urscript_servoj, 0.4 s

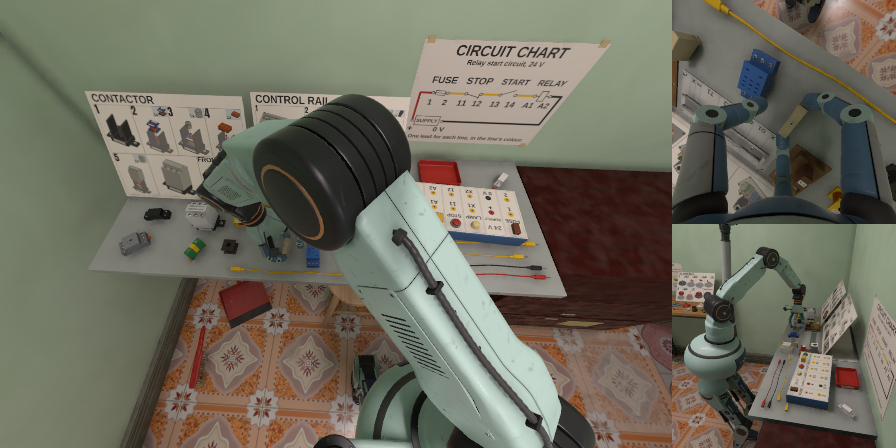R joints -51 44 88 -20 63 -24, 333 351 47, -2 -36 -93, 3 93 -36, 49, tips 0 -30 146, 30 15 147, -30 15 146. Torso joints 288. Base. Camera 39 213 673, 51 2 -86, 4 -100 0
servoj([-0.8897, 0.7617, 1.5432, -0.3437, 1.0949, -0.4262])
rq_move(167)
set_thumb([0.000, -0.030, 0.146])
set_index([0.030, 0.015, 0.147])
set_middle([-0.030, 0.015, 0.146])
set_torso([0.288])
set_base([0.000, 0.000, 0.0000])

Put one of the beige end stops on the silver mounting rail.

servoj([-0.8021, 0.7640, 1.3482, -0.3496, 1.2589, -0.5732])
rq_move(194)
set_index([0.025, 0.014, 0.146])
set_middle([-0.025, 0.014, 0.146])
set_base([0.000, 0.000, -0.0001])
